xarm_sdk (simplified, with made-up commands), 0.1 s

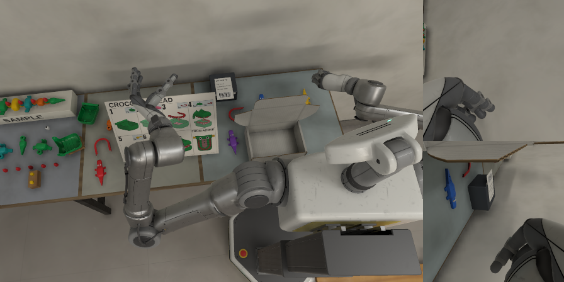R 584 -109 186, 81 0 -59, 4 100 4, 27, tips 14 20 135, 16 80 136, 7 47 80, -11 43 72. L 360 513 527, 96 -27 10, -28 -93 25, 104, tips 9 10 133, 25 -112 135, 6 -113 135, -11 -113 131. Base. Camera -136 339 1209, 39 1 -92, -1 -100 -2
right.set_servo_cartesian([583.8, -108.8, 186.2, 175.7, 53.8, 174.4])
right.set_gripper_position(225)
right.move_thumb(13.5, 20.2, 134.5)
right.move_index(16.3, 80.5, 135.6)
right.move_middle(6.6, 47.2, 80.3)
right.move_ring(-10.7, 43.5, 71.5)
left.set_servo_cartesian([359.7, 512.7, 526.9, 67.7, -74.6, 96.1])
left.set_gripper_position(850)
left.move_thumb(8.8, 9.9, 133.1)
left.move_index(24.9, -112.5, 134.8)
left.move_middle(6.5, -112.5, 135.3)
left.move_ring(-11.4, -113.3, 131.3)
base.move(0.0, 0.0, 0.0)

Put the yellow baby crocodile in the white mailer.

right.set_servo_cartesian([578.5, -99.4, 169.2, 179.4, 46.6, 178.5])
right.set_gripper_position(224)
right.move_thumb(13.3, 20.2, 134.2)
right.move_index(15.9, 80.5, 135.5)
right.move_middle(6.9, 47.2, 80.3)
right.move_ring(-10.7, 43.5, 71.1)
left.set_servo_cartesian([359.6, 512.7, 526.9, 67.4, -74.7, 96.3])
